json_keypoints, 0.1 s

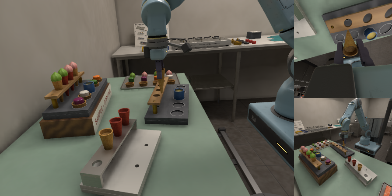R 525 -10 1009, 0 1 -100, -17 -98 0, 31. Base. Camera 531 637 1186, 6 -93 -37, -100 -3 -8
{"arm": {"points": [525.8, -10.7, 1128.9, 529.8, 14.9, 1009.0, 521.1, -35.1, 1008.7]}, "base": [0.0, 0.0, 0.000]}

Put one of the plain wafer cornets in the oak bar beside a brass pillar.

{"arm": {"points": [524.0, -13.8, 1127.3, 527.9, 11.3, 1007.4, 519.2, -38.2, 1007.3]}}
